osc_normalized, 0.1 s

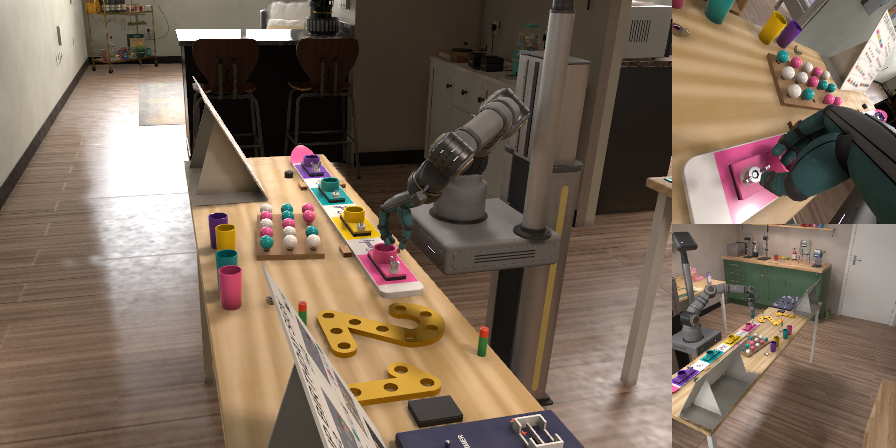R 367 360 91, -2 2 -100, 52 -85 -3, 18, tips 13 24 104, 17 55 105, 4 55 105. Base. Camera 800 1471 589, -25 -90 -36, -96 26 2

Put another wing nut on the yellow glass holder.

[0.000, 0.000, 0.000, -0.006, -0.003, -0.001, 0.56, 0.000, 0.000, 0.000, 0.000, 0.000, 0.000, 0.000, 0.000, 0.000, 0.000, 0.000, 0.000]
